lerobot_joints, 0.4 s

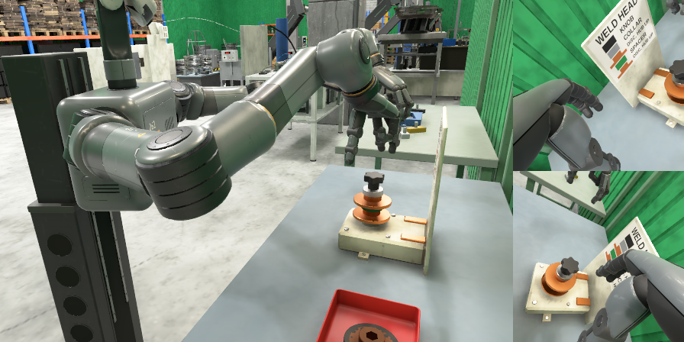R joints 73 65 -49 114 83 -70 25, 584 -83 272, 1 1 -100, 76 65 1, 96, tips 17 -13 122, 29 102 125, 6 107 125, -13 40 67. L joints 66 53 -29 80 80 -85 -7, 691 229 282, -1 0 -100, -76 65 1, 71, tips 17 -3 124, 27 -90 125, 6 -90 124, -13 -40 67. Torso joints 582. Base. Camera 416 -822 501, -8 94 -34, 100 7 -4
{"right_j1.pos": 72.8, "right_j2.pos": 65.1, "right_j3.pos": -48.7, "right_j4.pos": 113.8, "right_j5.pos": 83.0, "right_j6.pos": -70.5, "right_j7.pos": 25.5, "right_grip.pos": 100, "right_thumb_x.pos": 17.1, "right_thumb_y.pos": -12.9, "right_thumb_z.pos": 121.8, "right_index_x.pos": 28.7, "right_index_y.pos": 102.3, "right_index_z.pos": 124.7, "right_middle_x.pos": 5.6, "right_middle_y.pos": 106.6, "right_middle_z.pos": 124.6, "right_ring_x.pos": -13.1, "right_ring_y.pos": 40.1, "right_ring_z.pos": 66.6, "left_j1.pos": 66.5, "left_j2.pos": 52.8, "left_j3.pos": -28.6, "left_j4.pos": 79.7, "left_j5.pos": 79.8, "left_j6.pos": -84.7, "left_j7.pos": -7.1, "left_grip.pos": 74, "left_thumb_x.pos": 16.8, "left_thumb_y.pos": -3.0, "left_thumb_z.pos": 123.7, "left_index_x.pos": 27.5, "left_index_y.pos": -89.8, "left_index_z.pos": 125.0, "left_middle_x.pos": 5.6, "left_middle_y.pos": -90.4, "left_middle_z.pos": 124.3, "left_ring_x.pos": -13.1, "left_ring_y.pos": -39.8, "left_ring_z.pos": 66.5, "t1.pos": 582.1, "forward.pos": 0.0, "left.pos": 0.0, "turn_left.pos": 0.0}

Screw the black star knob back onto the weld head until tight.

{"done": true}
